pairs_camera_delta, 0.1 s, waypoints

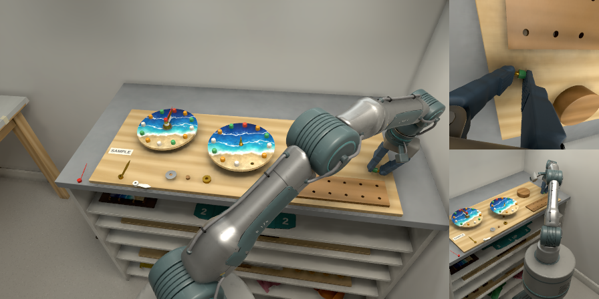R 467 55 990, -14 64 75, -90 -41 18, 19. Base. Camera 789, -5 -71 -71

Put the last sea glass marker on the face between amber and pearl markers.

position x=+0 y=+0 z=-1 rotation rx=+0.0 ry=-0.6 rz=+0.2 grip=+10 | base forward=+1 left=+0 turn_left=+0.0
